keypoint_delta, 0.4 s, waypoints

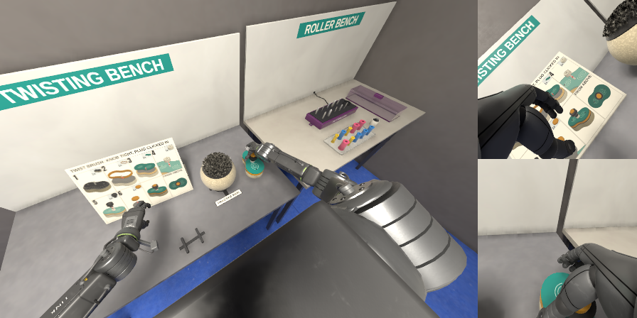R 44 672 567, -49 86 12, 18 -4 98, 81, tips 13 -11 103, 17 89 104, 4 90 106, -11 90 102, -24 88 86. L -344 598 202, -17 90 40, 16 43 -89, 41, tips 12 -12 104, 20 -66 106, 5 -67 105, -8 -34 55, -18 -33 50. Base. Head -31 52. Camera 790, 0 79 61, 100 0 0

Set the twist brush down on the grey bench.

R475424516583525471492515466t500500500i500500500m500500500r500500500l500499501 L500500500501502496499498504i500500500m499500500r500500500l500500499 E500500
